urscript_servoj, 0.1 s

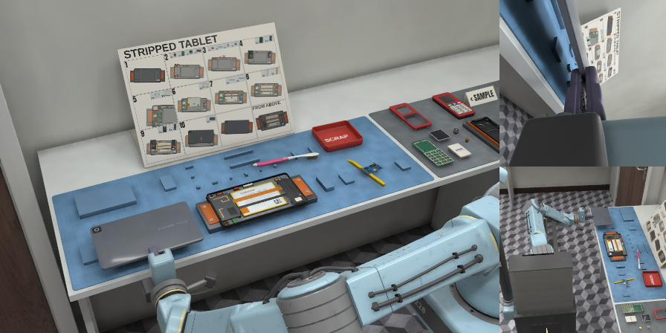R joints -10 84 -45 81 126 -63 -99, 613 -347 46, 0 -100 9, 1 9 100, 4. Torso joints 517. Base. Camera 740 480 877, -30 -74 -60, -92 39 -2
servoj([-0.1777, 1.4725, -0.7913, 1.4118, 2.2031, -1.1002, -1.7231])
rq_move(241)
set_torso([0.517])
set_base([0.000, 0.000, 0.0000])

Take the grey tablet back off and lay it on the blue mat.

servoj([-0.1124, 1.5162, -0.7340, 1.1659, 2.2983, -1.2235, -1.8494])
rq_move(255)
set_base([0.000, 0.000, 0.0001])
